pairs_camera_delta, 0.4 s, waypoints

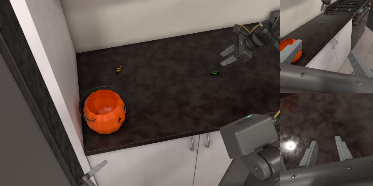R 349 -144 1379, -60 39 70, 14 -81 57, 42. L -66 251 955, 59 -43 68, 67 74 -12, 110. Camera 1160, -7 -64 -77

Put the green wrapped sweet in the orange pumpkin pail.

R: position x=+10 y=+3 z=+111 rotation rx=-5.7 ry=+10.3 rz=-5.2 | L: position x=+0 y=+0 z=+0
